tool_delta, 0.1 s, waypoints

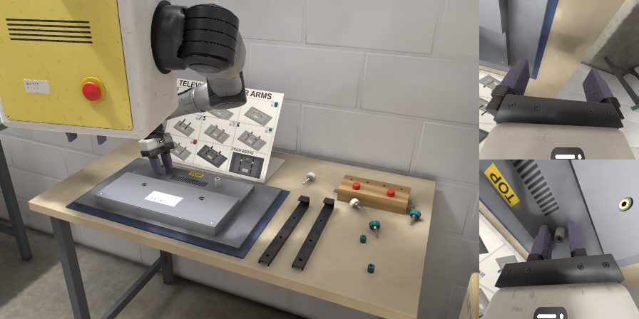R -255 665 1273, 21 96 -20, -69 0 -72, 30. L -492 572 1302, 0 100 0, -97 0 24, 94. Base. Camera 1531, -1 45 89, 100 1 0

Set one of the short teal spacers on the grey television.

R504500491499501500506 L500501500 B500500500
